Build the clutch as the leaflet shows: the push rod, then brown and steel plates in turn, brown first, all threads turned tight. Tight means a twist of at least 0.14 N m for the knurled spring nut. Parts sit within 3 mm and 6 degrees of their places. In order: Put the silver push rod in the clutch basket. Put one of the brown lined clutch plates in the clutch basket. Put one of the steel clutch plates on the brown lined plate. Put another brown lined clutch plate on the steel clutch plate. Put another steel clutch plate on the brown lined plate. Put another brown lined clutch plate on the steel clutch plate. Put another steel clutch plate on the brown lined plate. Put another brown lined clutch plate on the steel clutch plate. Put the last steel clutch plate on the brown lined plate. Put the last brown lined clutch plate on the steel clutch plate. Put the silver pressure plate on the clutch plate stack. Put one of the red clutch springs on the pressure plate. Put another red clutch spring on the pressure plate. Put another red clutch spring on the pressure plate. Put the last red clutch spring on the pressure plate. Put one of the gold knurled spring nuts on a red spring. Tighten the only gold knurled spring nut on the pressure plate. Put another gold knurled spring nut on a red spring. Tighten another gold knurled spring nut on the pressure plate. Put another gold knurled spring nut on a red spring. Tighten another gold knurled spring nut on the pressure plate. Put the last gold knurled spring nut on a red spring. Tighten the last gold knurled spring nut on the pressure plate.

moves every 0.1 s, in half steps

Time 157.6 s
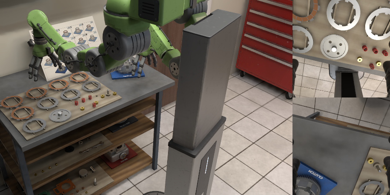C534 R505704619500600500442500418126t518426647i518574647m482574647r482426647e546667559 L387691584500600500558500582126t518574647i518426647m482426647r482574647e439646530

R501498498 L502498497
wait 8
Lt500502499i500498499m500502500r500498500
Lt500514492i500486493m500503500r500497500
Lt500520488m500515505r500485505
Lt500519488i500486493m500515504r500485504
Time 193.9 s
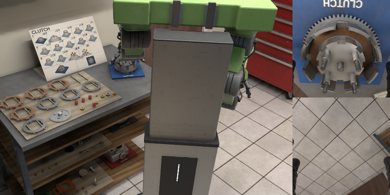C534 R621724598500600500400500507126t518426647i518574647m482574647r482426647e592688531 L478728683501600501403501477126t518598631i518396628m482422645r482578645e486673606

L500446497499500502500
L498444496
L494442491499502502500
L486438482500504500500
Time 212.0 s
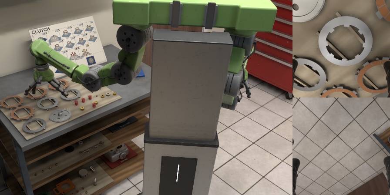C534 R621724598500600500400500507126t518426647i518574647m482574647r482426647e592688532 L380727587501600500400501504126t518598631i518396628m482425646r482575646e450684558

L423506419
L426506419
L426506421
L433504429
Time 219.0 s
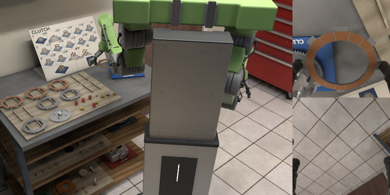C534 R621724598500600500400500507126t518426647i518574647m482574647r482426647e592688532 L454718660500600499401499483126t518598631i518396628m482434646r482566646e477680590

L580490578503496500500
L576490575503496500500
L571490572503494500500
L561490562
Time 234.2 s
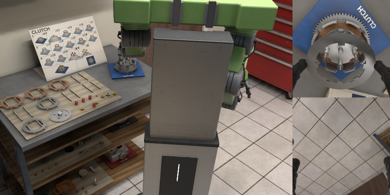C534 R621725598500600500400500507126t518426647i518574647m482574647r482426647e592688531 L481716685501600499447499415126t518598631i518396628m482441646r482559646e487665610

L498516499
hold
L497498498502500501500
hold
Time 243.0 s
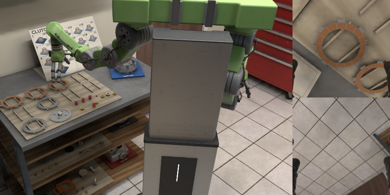C534 R621724598500600500400500507126t518426647i518574647m482574647r482426647e592688532 L389725635500600500494500400126t518598631i518396628m482425646r482575646e445672583

L495532494
L501516498500498503500
L501504498
hold
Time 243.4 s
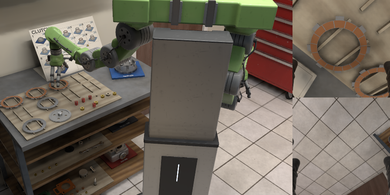C534 R621724598500600500400500507126t518426647i518574647m482574647r482426647e592688532 L388729634500600500496500400126t518598631i518396628m482425646r482575646e445673582

hold
L506510502500502500500e500514503
L511524505500504500500
L512532504
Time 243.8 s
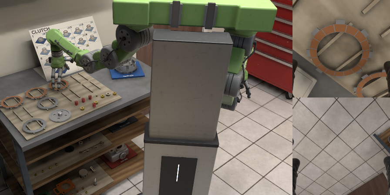C534 R621724598500600500400500507126t518426647i518574647m482574647r482426647e592689532 L389733635500600500494500400126t518598631i518396628m482425646r482575646e446676583

L506528502500502500500
L504526498
L503520500
L504518498
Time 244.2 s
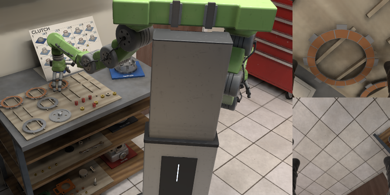C534 R621724598500600500400500507126t518426647i518574647m482574647r482426647e592689532 L390738635500600499494499400126t518598631i518396628m482425646r482575646e446676583

L501514498
L501506498
hold
hold
Lm500503500r500497500
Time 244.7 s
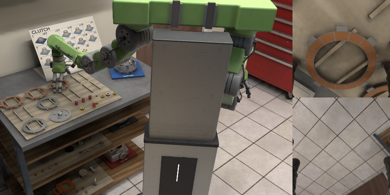C534 R621724598500600500400500507126t518426647i518574647m482574647r482426647e592689532 L389740635500600500494500400126t518598631i518396628m482425646r482575646e446676583

Lm500502500r500498500
Lm500502500r500498500
Lm500503500r500496500
Lm500504500
Lm500504500r500496500
Lm500505500r500495500
Lm500505500r500495500
Lm500506500r500494500
Lm500508501r500492501
Lm500511502r500488502
Lm500515503r500485503
L501496498
L501480498
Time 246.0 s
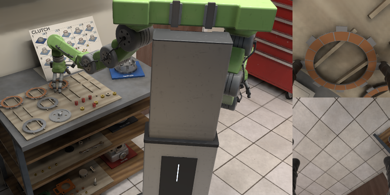C534 R621724598500600500400500507126t518426647i518574647m482574647r482426647e592689532 L389740635500600500494500400126t518598631i518396628m482434645r482566645e446676583

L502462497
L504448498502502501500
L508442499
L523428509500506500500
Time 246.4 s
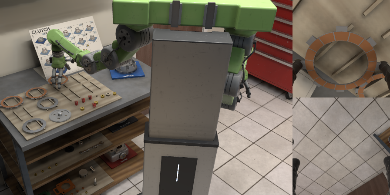C534 R621724598500600500400500507126t518426647i518574647m482574647r482426647e592689532 L390731635499600501493501400126t518598631i518396628m482434646r482566646e446676582

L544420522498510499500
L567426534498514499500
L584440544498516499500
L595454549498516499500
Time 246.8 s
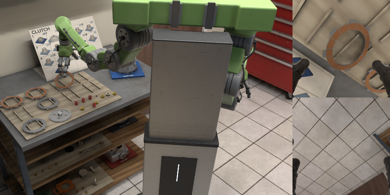C534 R621724598500600500400500507126t518426647i518574647m482574647r482426647e592689532 L402717642499600500484500401126t518598631i518396628m482445648r482555648e452675586

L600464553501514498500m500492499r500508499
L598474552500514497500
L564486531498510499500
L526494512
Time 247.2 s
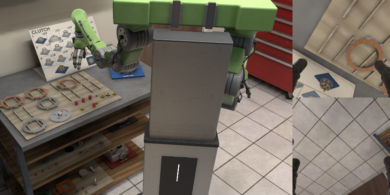C534 R621724598500600500400500507126t518426647i518574647m482574647r482426647e592689532 L420711652499600500475500403126t518598631i518396628m482438647r482561647e460674590

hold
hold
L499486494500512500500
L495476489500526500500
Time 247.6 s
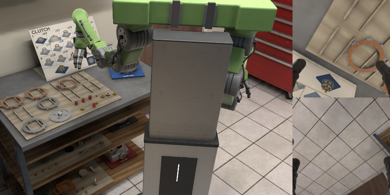C534 R621724598500600500400500507126t518426647i518574647m482574647r482426647e592689532 L420711652500600500472500404126t518598631i518396628m482437647r482562647e460673590

L483474480500544500500
L471480469500558500500
L461492462500566500500
L457502461500570500500
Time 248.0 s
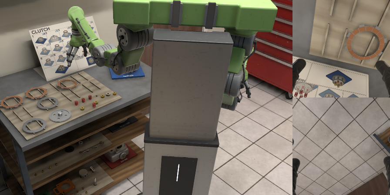C534 R621724598500600500400500507126t518426647i518574647m482574647r482426647e592689532 L414707647500600500439500421126t518598631i518396628m482437647r482562647e457670588

L454514461500572500500
L454518464500574500500
L459524468500572500500
L462528470500572500500
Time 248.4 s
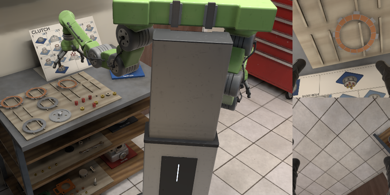C534 R621724598500600500400500507126t518426647i518574647m482574647r482426647e592689532 L405711640501600500408501462126t518598631i518396628m482437647r482562647e454669584

L464534474502572501500
L466538478500572503500
L472542484500572503500
L475544490500572500500
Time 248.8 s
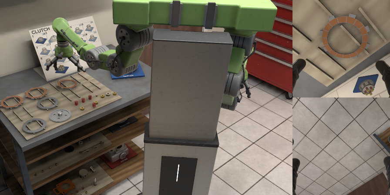C534 R621724598500600500400500507126t518426647i518574647m482574647r482426647e592689532 L398718636500600500400500507126t518598631i518396628m482437647r482562647e451670582

L482542494502570501500
L487542498502566501500
L491536499500556503500
L494528501500544503500
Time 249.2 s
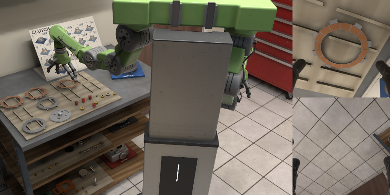C534 R621724598500600500400500507126t518426647i518574647m482574647r482426647e592689532 L394728635501600500417501556126t518598631i518396628m482437647r482562647e449671582

L498524499502532501500
L498518499502520501500
L500508500502510501500
hold
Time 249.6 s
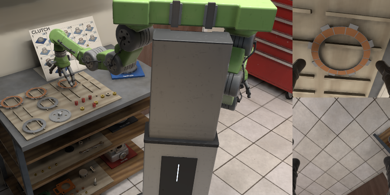C534 R621724598500600500400500507126t518426647i518574647m482574647r482426647e592689532 L393732636500600500428500570126t518598631i518396628m482437647r482562647e449672582

L502498497500500500500
L502498497
Lm500499501r500500501
hold
Lr500501501
Lm500498501r500502501
Lm500497500r500503500
Lm500496500r500504500
Lm500495499r500504499
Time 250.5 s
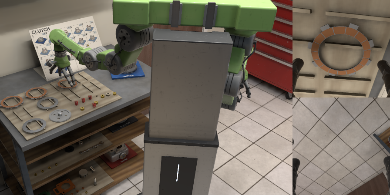C534 R621724598500600500400500507126t518426647i518574647m482574647r482426647e592689532 L393732636500600500428500570126t518598631i518396628m482433648r482566648e449672582

Lr500504499
Lm500496499r500504499
Lm500496499r500503500
Lr500503500
Lr500503500
hold
L501500498m500499500
L502510497
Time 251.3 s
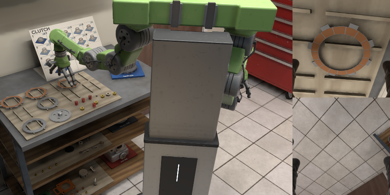C534 R621724598500600500400500507126t518426647i518574647m482574647r482426647e592689532 L393732636500600500428500570126t518598631i518396628m482427647r482574647e449672582

L501522496
L501528496
L501524498
L502520497
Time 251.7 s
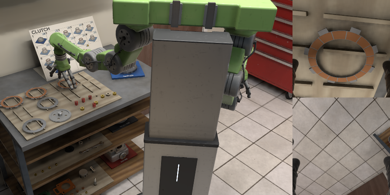C534 R621724598500600500400500507126t518426647i518574647m482574647r482426647e592689532 L393738635500600500428500570126t518598631i518396628m482426646r482574647e449673582

L501516498
hold
hold
L502498497
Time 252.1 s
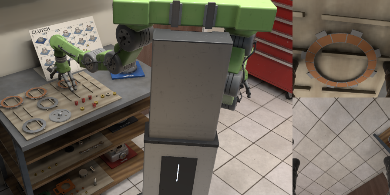C534 R621724598500600500400500507126t518426647i518574647m482574647r482426647e592689532 L393740635500600500428500570126t518598631i518396628m482426646r482574647e449674582

Lr500500499
Lm500500499
Lm500501499r500501498
Lr500498500
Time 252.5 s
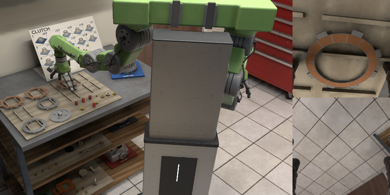C534 R621724598500600500400500507126t518426647i518574647m482574647r482426647e592689532 L393740635500600500428500570126t518598631i518396628m482427646r482574646e449674582

Lm500504500r500496500
Lm500505501r500495501
Lm500506501r500495501
Lm500506501r500494501
hold
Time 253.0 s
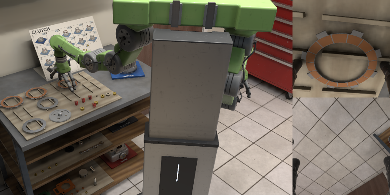C534 R621724598500600500400500507126t518426647i518574647m482574647r482426647e592689532 L393740635500600500428500570126t518598631i518396628m482434647r482567647e449674581

Lm500505500r500495500
Lm500505500r500495500
Lm500505500r500494500
Lm500506500r500493500
Lm500507500r500492500
Lm500507500r500491501
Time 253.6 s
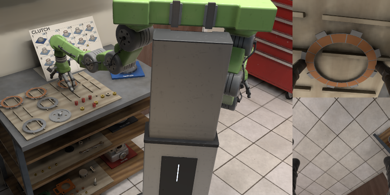C534 R621724598500600500400500507126t518426647i518574647m482574647r482426647e592689532 L393740635500600500428500570126t518598631i518396628m482440646r482560646e449674582

Lm500509501r500489501
Lm500511501r500487501
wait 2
L501482498m500503501r500497501
L502466497m500505501r500496501
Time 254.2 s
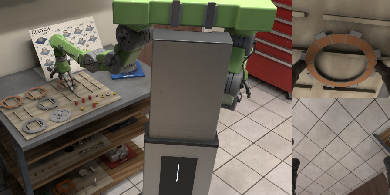C534 R621724598500600500400500507126t518426647i518574647m482574647r482426647e592689532 L393738635500600500428500570126t518598631i518396628m482439646r482560646e449674581

L501456498500498500500m500508502r500494502
L506456499500492500500m500511502r500491502
L512456507500474500500m500513502r500489503
L521462515500454500500m500514502r500486502
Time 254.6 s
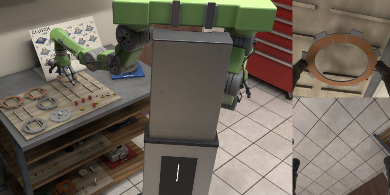C534 R621724598500600500400500507126t518426647i518574647m482574647r482426647e592689532 L395730636500600500420500560126t518598631i518396628m482441647r482561647e449672581

L533472529500438500500
L542482541500430500500
Re500502500 L547494547498426499500e517484525
L547500547498426499500
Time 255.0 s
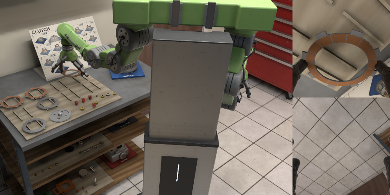C534 R621724598500600500400500507126t518426647i518574647m482574647r482426647e592689532 L403727645500600499401500514126t518598631i518396628m482441647r482560647e452671585

L544508545500430500500
L539518538502436501500
L529522528502446501500
L520526517501456498500
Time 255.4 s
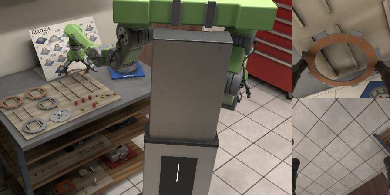C534 R621724598500600500400500507126t518426647i518574647m482574647r482426647e592689532 L409731652500600499403499475126t518598631i518396628m482441647r482560647e455671590

L511526508501472498500
L506524502
L502520497502496501500
L502516497
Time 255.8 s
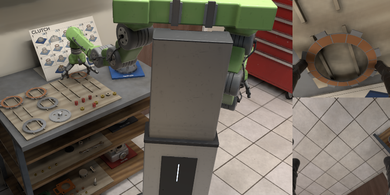C534 R621724598500600500400500507126t518426647i518574647m482574647r482426647e592689532 L411737653500600500407500463126t518598631i518396628m482441647r482560647e456673590

L502518497
L501516498
hold
L501502498
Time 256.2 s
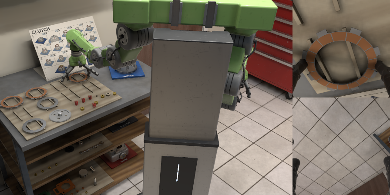C534 R621724598500600500400500507126t518426647i518574647m482574647r482426647e592689532 L411740653500600500407500463126t518598631i518396628m482441647r482560647e456673590

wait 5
L502500497
hold
hold
Lm500496501r500503501
Lm500501502r500498502
Lm500505503r500495503
Lm500505503r500495503
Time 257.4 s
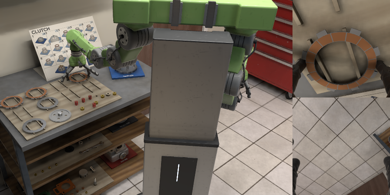C534 R621724598500600500400500507126t518426647i518574647m482574647r482426647e592689532 L411740653500600500407500463126t518598631i518396628m482440649r482561649e456674590

Lr500495503
Lm500502502r500497502
Lm500497500r500502500
Lm500492498r500508498
Lm500486496r500513496
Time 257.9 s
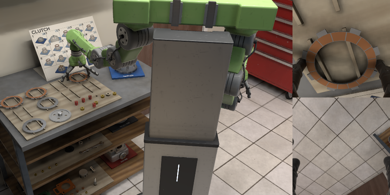C534 R621724598500600500400500507126t518426647i518574647m482574647r482426647e592689532 L411739653500600500407500463126t518598631i518396628m482438650r482563650e456674590

Lm500485495r500515495
Lm500486494r500514494
Lm500491496r500509496
L501496498m500498500r500502500
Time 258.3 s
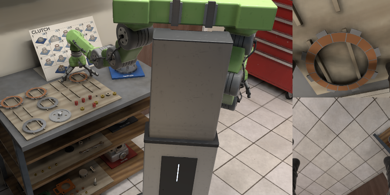C534 R621724598500600500400500507126t518426647i518574647m482574647r482426647e592689532 L411740653500600500407500463126t518598631i518396628m482422644r482579644e456674590

Lm500502502r500497502
L501496498m500504502
L501496498m500504502r500496502
Lr500498501
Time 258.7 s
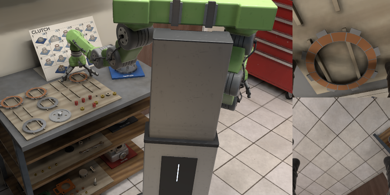C534 R621724598500600500400500507126t518426647i518574647m482574647r482426647e592689532 L411740653500600500407500463126t518598631i518396628m482424646r482576646e456673590

hold
hold
L503496500500490500500
L504498501500478500500
L506498502500472500500
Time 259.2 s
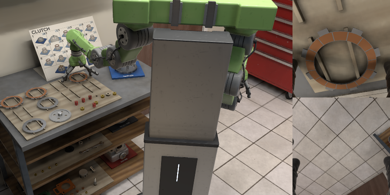C534 R621724598500600500400500507126t518426647i518574647m482574647r482426647e592689532 L411740653500600500410500456126t518598631i518396628m482425646r482575646e456673591

L507498500500470500500
L504496501500470500500
L504498501500470500500
L504498501502470501500
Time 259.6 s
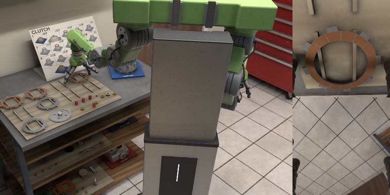C534 R621724598500600500400500507126t518426647i518574647m482574647r482426647e592689532 L412740654500600500420500440126t518598631i518396628m482425646r482575646e456674591

L504498501502470501500
L504498501500476500500
L503498502500482500500
hold
